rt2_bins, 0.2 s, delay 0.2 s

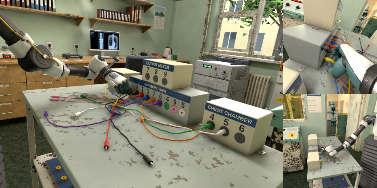R 483 -573 829, 26 -42 -87, -55 -80 23, 0, tips 16 36 105, 18 58 108, 7 45 62, -10 42 56, -22 42 51. Base. Camera -411 -900 1109, 92 27 -27, 30 -95 8

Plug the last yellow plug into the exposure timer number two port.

0 129 129 129 128 128 128 255 128 128 128 128 128 128 128 128 128 128 128 128 128 128 128 128 128 128
